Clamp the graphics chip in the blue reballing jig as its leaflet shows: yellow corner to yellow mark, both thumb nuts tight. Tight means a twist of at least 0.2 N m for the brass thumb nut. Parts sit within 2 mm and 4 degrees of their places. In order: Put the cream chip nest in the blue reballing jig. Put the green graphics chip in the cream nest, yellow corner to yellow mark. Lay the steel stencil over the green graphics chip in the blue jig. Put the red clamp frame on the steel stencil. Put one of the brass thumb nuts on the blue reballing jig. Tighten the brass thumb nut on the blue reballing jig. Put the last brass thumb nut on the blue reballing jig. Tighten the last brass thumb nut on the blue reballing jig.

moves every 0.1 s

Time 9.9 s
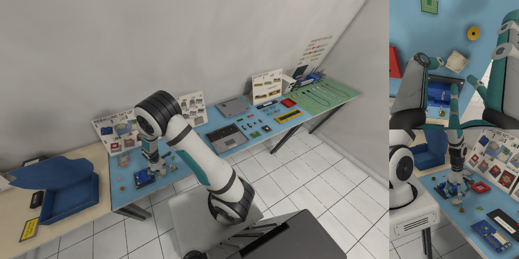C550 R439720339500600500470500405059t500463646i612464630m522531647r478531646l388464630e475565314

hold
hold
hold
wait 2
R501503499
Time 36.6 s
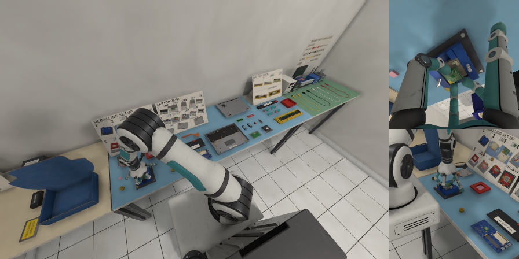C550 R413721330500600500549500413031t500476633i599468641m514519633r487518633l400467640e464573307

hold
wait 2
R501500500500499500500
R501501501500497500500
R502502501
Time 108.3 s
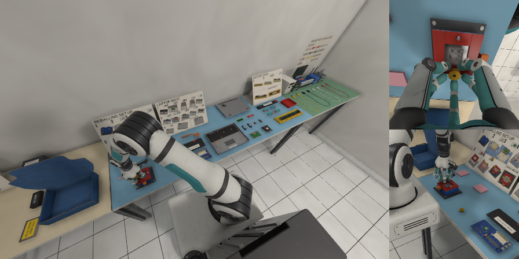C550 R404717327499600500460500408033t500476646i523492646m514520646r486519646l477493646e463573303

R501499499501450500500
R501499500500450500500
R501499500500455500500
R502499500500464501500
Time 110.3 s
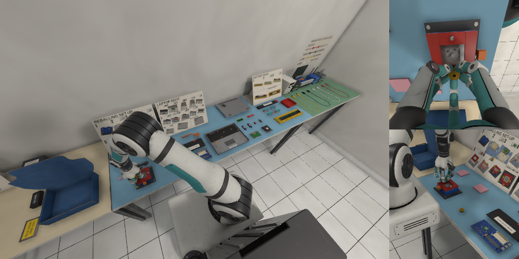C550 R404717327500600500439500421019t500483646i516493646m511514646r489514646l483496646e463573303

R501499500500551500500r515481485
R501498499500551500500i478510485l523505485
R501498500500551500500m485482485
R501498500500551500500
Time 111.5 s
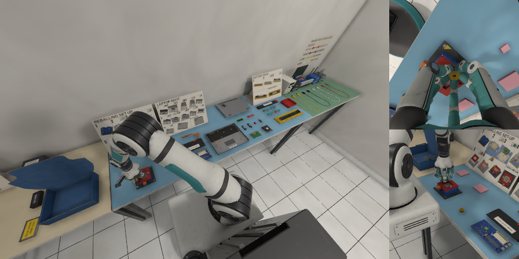C550 R404717327500600500482500598019t500483646i516493646m511514646r489514646l484496646e462573303

R501498501500525500500
R501498500500514500500
hold
hold
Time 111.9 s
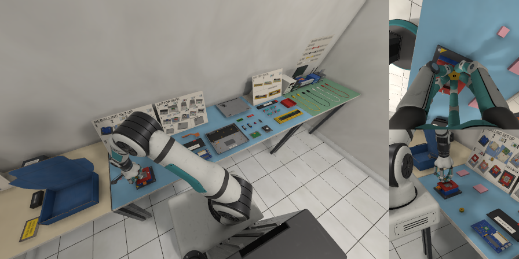C550 R404717327500600500506500600019t500483646i516493646m511513646r489514646l484496646e462573303

R501498501501507501500i478513484m485483486l524503485
R501498501501515501500
R501498501500520500500
R501498501500523500500
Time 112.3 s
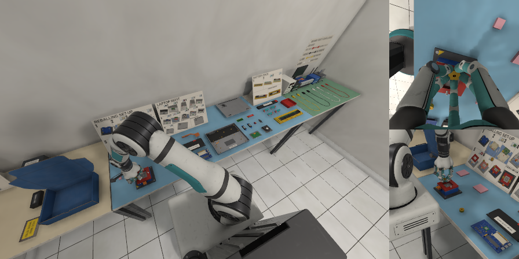C550 R404717327500600500525500597019t500483646i516493646m511514646r489514646l484496646e462573303

R501498501500525500500
R501498501500525500500
R501498501500524500500
R501498501500524501500
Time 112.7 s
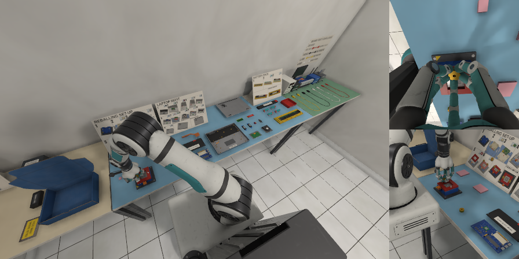C550 R404717327500600500555500583019t500483646i516493646m511513646r489514646l484496646e462573303

R501498501501525501500
R501498501501525500500
R501498501500525500500i479515484m484484486r515480484l524501485
R501498501500524500500
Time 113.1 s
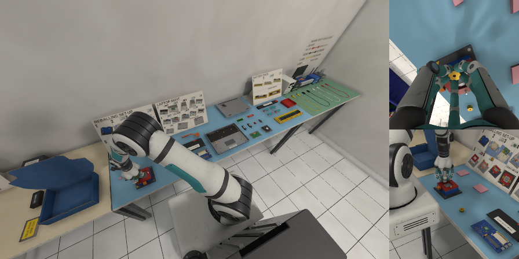C550 R404717327500600500585500553019t500484646i516492646m512513646r491515646l483497646e462573303

R501498501500520500500
R501498501500515500500
R501498501500509500500i479517483m482485486r512479484l525498485
hold
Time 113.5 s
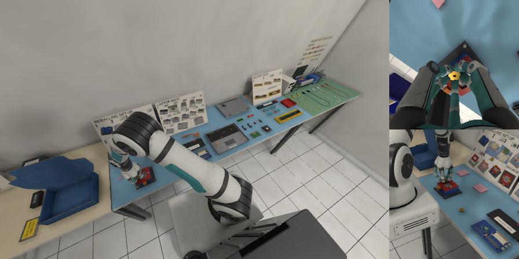C550 R404717327500600500594500533019t500484646i516491646m513512646r491515646l483498646e462573303

Ri479518483m481486486r512478484l525497485
hold
Ri480519483r511478484l525496485
hold
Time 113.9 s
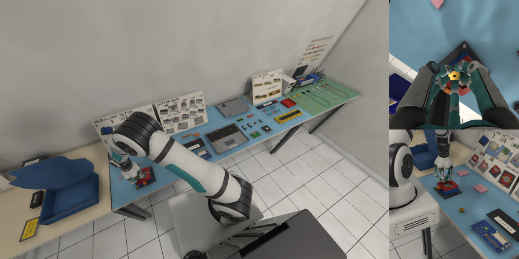C550 R404717327500600500594500533019t500484646i516492646m512513646r491515646l483497646e462573303

hold
R502498501501505501500
R502498501501510501500i479519483m481487486l525495485
R501498501500511500500
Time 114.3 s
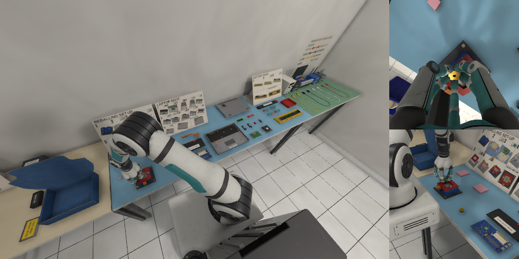C550 R404717327500600500597500526019t500484646i516492646m512513646r490514646l483497646e463573303

R501498501500511500500
R502498501500512500500
R502498501500511500500
R501498501500507500500
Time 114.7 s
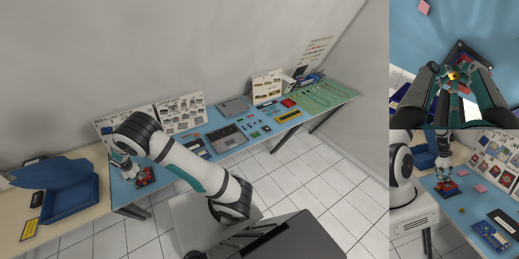C550 R404717327500600500599500511019t500484646i516493646m512513646r491515646l483497646e463573303

Rt501516490i479519483m480488487r511478485l526494485
hold
Rt501517490i478512484
Rt501517490i478508485
hold
Rt501517490i477507485m479488487l526496485
Rt501517490i477506485m479489487
Rt501513493i482504489m487489491r509483489l519501490
R501497500t500505498i494502497m494497497r503494497l507499497
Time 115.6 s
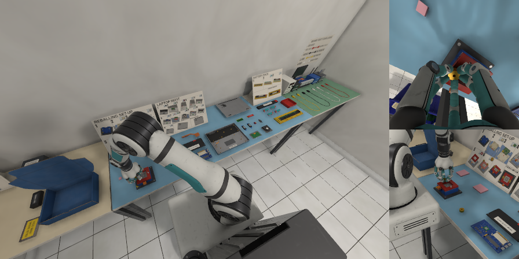C550 R404717327500600500600500509019t500483646i517499645m512513646r491514646l483496646e462573303

R501495500t500500499i500501500m500501500r500501500l500499500
R501491500t500500499i501501500m500501500
R502487501500500500500t500500499r499500499l500498499
R505485501500495500500t500499499i501500499m500501499r500500499l500499499
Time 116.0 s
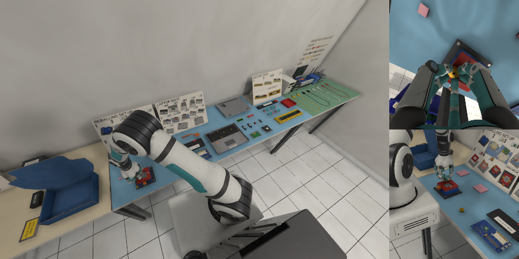C550 R404715327500600500600500509022t500482646i518500646m513514646r490516646l481495647e464571303

R510485502500490500500t500496501i503498500m502503500r498502500l497499500
R516488503500482500500t500492501i507495501m504507501r495506501l493497501
R521491505500475500500t500492501i507494501m503507501r495506501l493497501
R525494506500470500500i505494500
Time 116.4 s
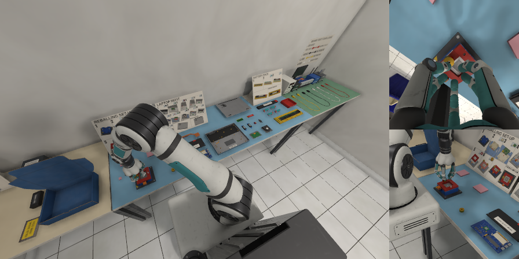C550 R409709328500600500596500530031t500476646i522497646m515518646r487519646l478493646e468566303

R528495507500467500500i503496500m501503500
R529497507500465500500r499501500
R529498507500465500500
R529498507501465500500
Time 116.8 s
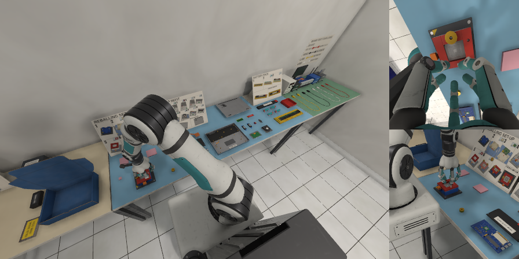C550 R422708332499600500564501577039t500473647i526492646m516522646r484522647l474492647e474561305

R529499508501465499500
R528499508500466499500
R528499507500466500500
R529499507500465500500
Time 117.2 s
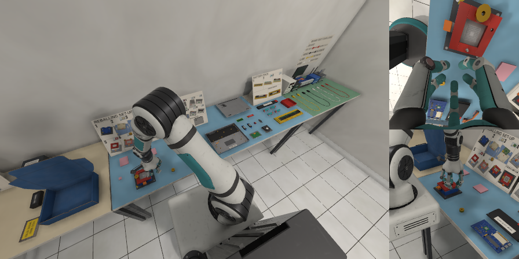C550 R433708335500600500522500598039t500473647i526492646m516522646r484522647l474492647e480557307

R529500507500465499500
R528500508500465500500
R528501507500465500500
R529503507501466500500
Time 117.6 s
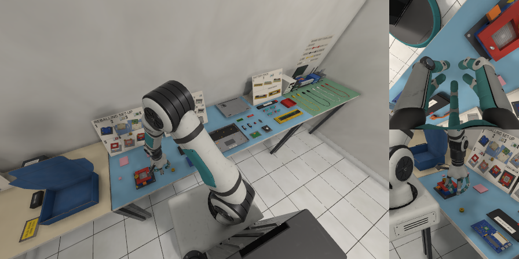C550 R447708339500600500462500593039t500473647i526492646m516522646r484522647l474492647e485555310

R528505507501467500500
R525507506500470499500
R522509505500474499500
R516512504500480500500
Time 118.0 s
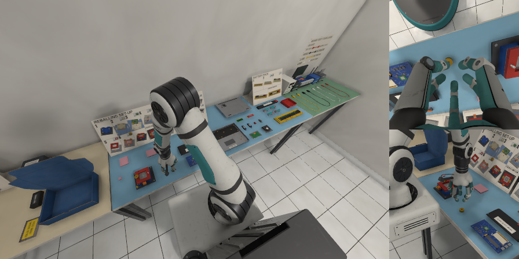C550 R457712342500600500425500566039t500473647i526492646m516522646r484522647l474492647e488555315

R512514503500486500500
R507513501501492500500
R504511500501497500500
R502507499500499500500
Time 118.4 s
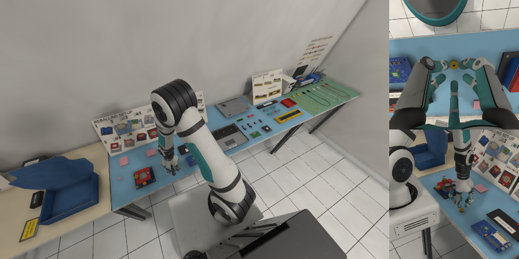C550 R461718343500600500416500554039t500473647i526492646m516522646r484522647l474492647e486559318

R501503500
hold
hold
hold
R501502500
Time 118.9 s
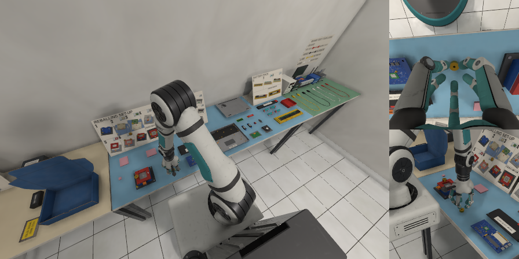C550 R461719343500600500416500554039t500473647i526492646m516522646r484522647l474492647e485560319

R500506500
R500510501
R501512501
R502512500
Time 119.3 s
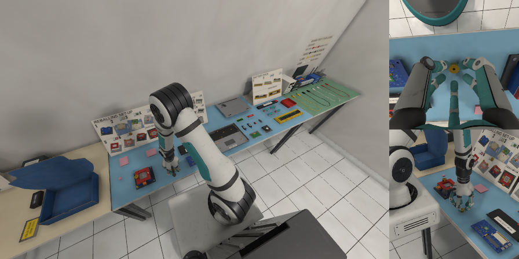C550 R460723343500600500416500554039t500473647i526492646m516522646r484522647l474492647e483563322

R501511499
R501509499
R501507500
R501504500
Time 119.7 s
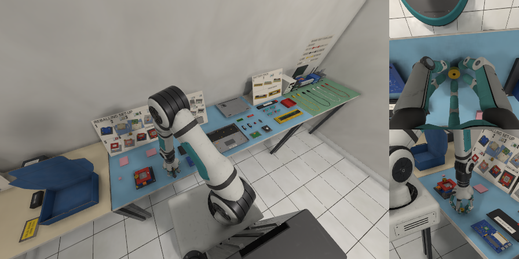C550 R460728343500600500416500554039t500473647i526492646m516522646r484522647l474492647e481567324

hold
R501500499
hold
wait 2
R502499499t500504500i498501500m498498500r502497500l504501499
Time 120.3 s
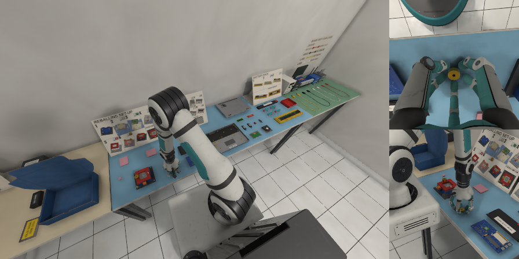C550 R460728343500600500416500554039t500473647i526492646m516522646r484522647l474492647e480568324

Rt500507500i494502500m496495500r504494500l508502499
Rt500510500i491503500m494492500r506492500l508502500
Rt500505500i491503500m497496500r503496500l505501500
R501499499t500505500i495501500m497496500r503495500l505502500
